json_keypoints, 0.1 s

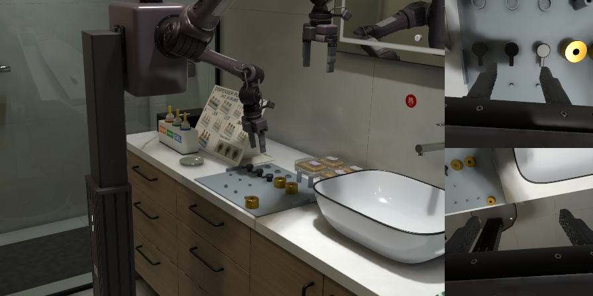R 460 -319 498, 0 0 -100, 0 -100 0, 110. L 490 80 132, 19 1 -98, 5 -100 0, 59. Base. Camera -519 -1685 746, 42 86 -29, 90 -44 0
{"right": {"points": [460.4, -319.1, 618.5, 460.2, -254.1, 498.5, 460.2, -384.1, 498.5]}, "left": {"points": [467.2, 78.7, 249.6, 491.8, 40.6, 131.8, 488.0, 119.1, 131.8]}, "base": [0.0, 0.0, 0.000]}

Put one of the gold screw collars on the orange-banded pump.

{"right": {"points": [460.4, -319.4, 618.3, 460.2, -254.4, 498.3, 460.2, -384.4, 498.4]}, "left": {"points": [479.8, 28.5, 233.9, 504.8, -9.1, 116.0, 500.1, 69.4, 116.2]}}
